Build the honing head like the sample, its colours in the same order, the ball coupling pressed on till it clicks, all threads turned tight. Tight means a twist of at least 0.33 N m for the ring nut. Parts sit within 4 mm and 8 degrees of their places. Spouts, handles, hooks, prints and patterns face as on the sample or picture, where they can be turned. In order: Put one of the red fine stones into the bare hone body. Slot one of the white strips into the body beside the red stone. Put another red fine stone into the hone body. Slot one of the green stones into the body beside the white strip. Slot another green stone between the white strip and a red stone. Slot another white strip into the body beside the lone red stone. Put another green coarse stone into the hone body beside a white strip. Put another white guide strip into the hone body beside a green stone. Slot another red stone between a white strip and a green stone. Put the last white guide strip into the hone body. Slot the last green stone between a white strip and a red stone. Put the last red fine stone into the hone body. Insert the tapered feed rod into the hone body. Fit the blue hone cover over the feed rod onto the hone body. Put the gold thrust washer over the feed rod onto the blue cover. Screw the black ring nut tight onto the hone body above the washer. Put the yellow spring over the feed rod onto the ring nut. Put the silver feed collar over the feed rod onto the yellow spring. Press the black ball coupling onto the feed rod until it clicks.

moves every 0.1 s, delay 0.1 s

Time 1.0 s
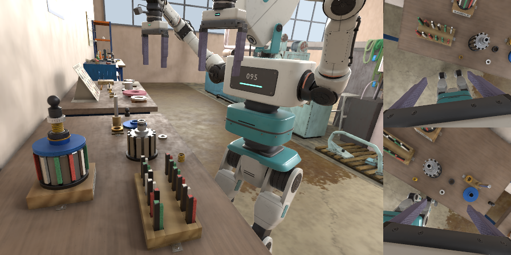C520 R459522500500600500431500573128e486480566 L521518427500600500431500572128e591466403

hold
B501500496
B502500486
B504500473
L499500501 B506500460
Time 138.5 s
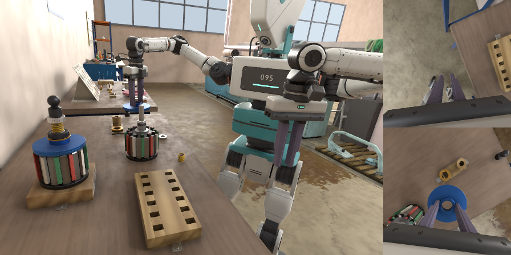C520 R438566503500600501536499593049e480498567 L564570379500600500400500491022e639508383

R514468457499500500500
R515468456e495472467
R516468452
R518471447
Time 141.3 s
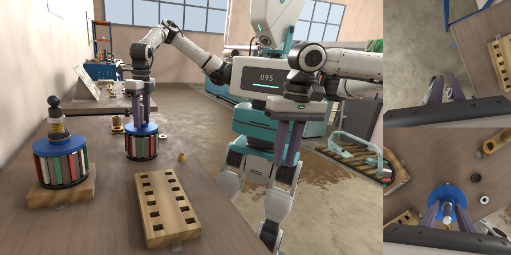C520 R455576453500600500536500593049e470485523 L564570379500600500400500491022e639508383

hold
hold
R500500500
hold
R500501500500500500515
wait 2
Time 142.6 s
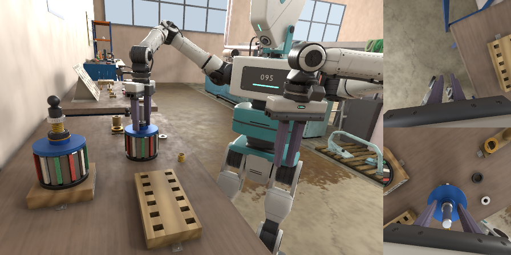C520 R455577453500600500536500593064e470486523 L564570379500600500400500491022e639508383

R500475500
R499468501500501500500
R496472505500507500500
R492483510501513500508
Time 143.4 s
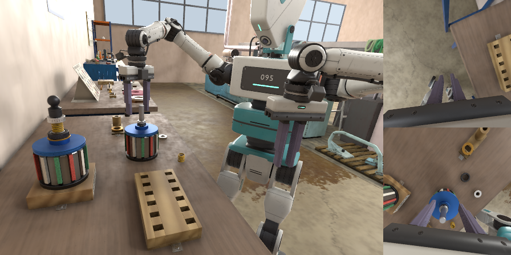C520 R449564460500600500566500575072e472483531 L564570379500600500400500491022e639508383

R467526540500551500500
R467526541500552500500
R466526541501553500500
R466526541501553501500
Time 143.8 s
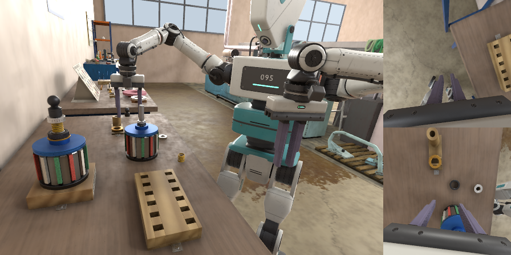C520 R435576478501600499600499509072e472487541 L564570379500600500400500491022e639508383

R466526541501552501500
R468525539501550500500e498505502
R471522535501545500500
R475518530501538501500
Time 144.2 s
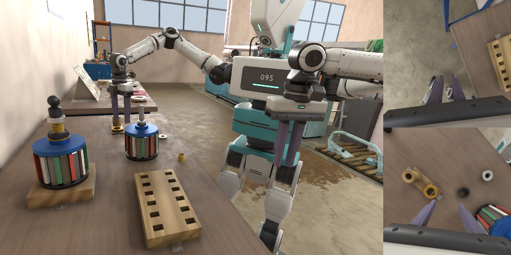C520 R421587496501600499576499434072e471491544 L564570379500600500400500491022e639508383

R481514523501529501500
R486511517500521501500
R492507510500513501500
R496503505501507501500
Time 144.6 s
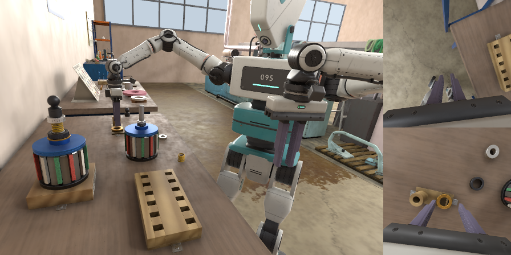C520 R412594507501600500537499407072e469494544 L564570379500600500400500491022e639508383

R498501502
R499500500500500500500
hold
hold
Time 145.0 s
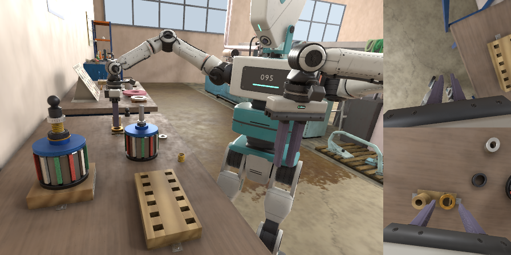C520 R411595509500600500531500405072e469494544 L564570379500600500400500491022e639508383

R501505500
R501511500
R502517500
R502520500500500500460
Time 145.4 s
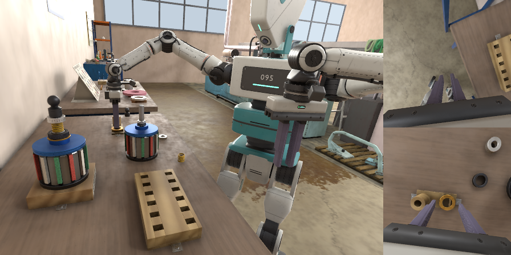C520 R411597509500600500531500405072e468495544 L564570379500600500400500491022e639508383

R501514500500500500460
R500506500500500500460
hold
R500500500500500500460
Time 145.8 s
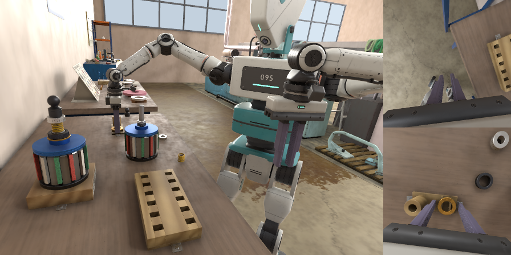C520 R412603509500600500531500405062e467498543 L564570379500600500400500491022e639508383

R500500500500500500490
R500500500500500500490
R500500500500500500490
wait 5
R500493500
R500485500
R502473497
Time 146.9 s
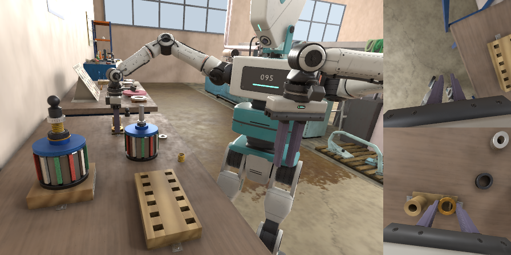C520 R412602509500600500531500405054e467498544 L564570379500600500400500491022e639508383

R505463495
R508457490
R512456485
R518456477
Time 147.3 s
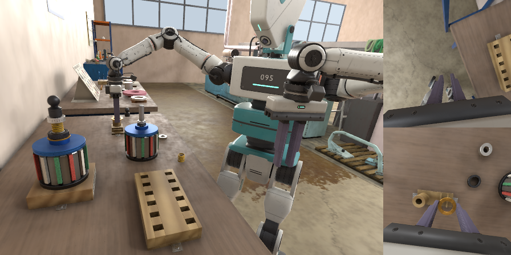C520 R413587506500600500531500405054e471490544 L564570379500600500400500491022e639508383

R524457470
R529460465
R532463461e513480489
R533466459e506491494
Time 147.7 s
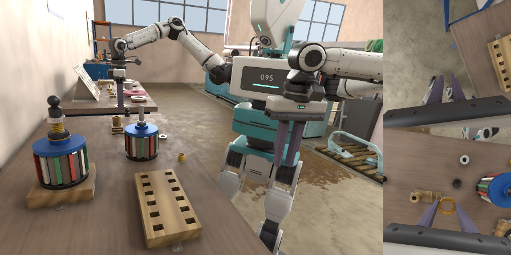C520 R423568494500600500531501405054e478478540 L564570379500600500400500491022e639508383

R534468457e501498495
R536473456e496502492
R537478455e494502486
R536485456e493504481
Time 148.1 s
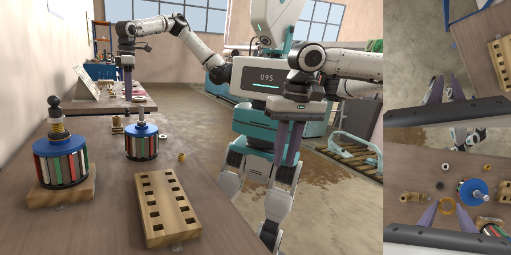C520 R438554474500600501531501405054e479476536 L564570379500600500400500491022e639508383

R533492458e494503478
R527500466e494504480
R520506475e495504485
R510508486e497503492
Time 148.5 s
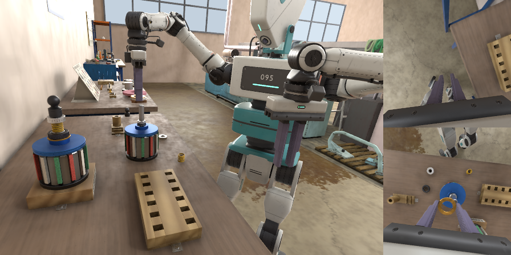C520 R452550457500600501531501405054e477477527 L564570379500600500400500491022e639508383

R503506494e498502497
R501504499
hold
hold
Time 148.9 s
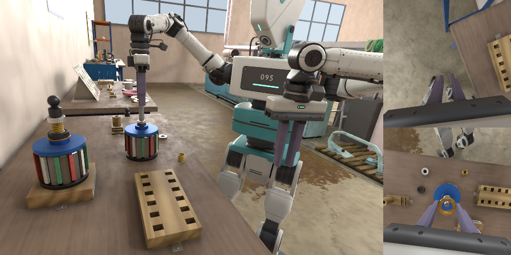C520 R455553453500600500531500405054e475478524 L564570379500600500400500491022e639508383

hold
R500505500
R500513500
R499523500
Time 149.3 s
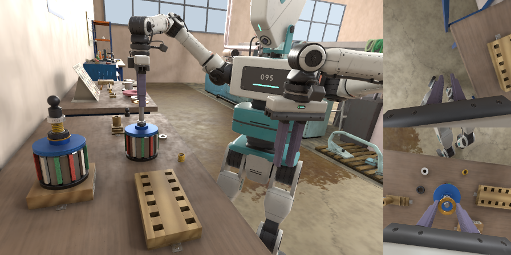C520 R455555453500600500532500405054e475478524 L564570379500600500400500491022e639508383

R499530500
R500531500
R500527500
R500519500
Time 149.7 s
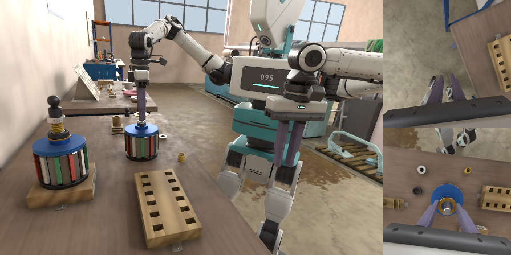C520 R455567453500600500532500405054e473481523 L564570379500600500400500491022e639508383

R500513500
R500511500
R500511500
R500509500
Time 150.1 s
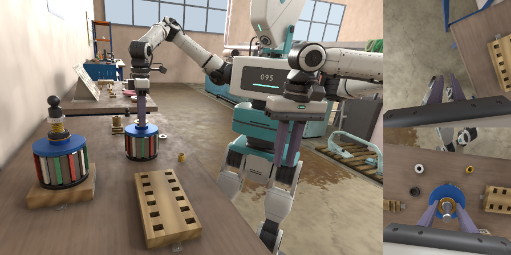C520 R455574453500600500531500405054e472482522 L564570379500600500400500491022e639508383

R500507500
hold
hold
R500501500500500500515
hold
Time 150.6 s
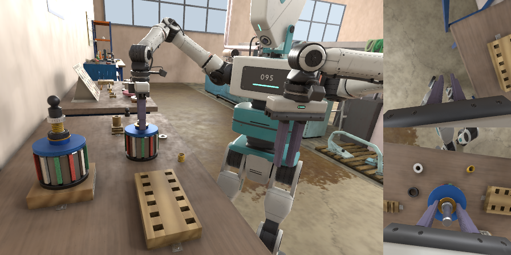C520 R455576453500600500531500405054e471483521 L564570379500600500400500491022e639508383

hold
hold
R500499500
R500493500
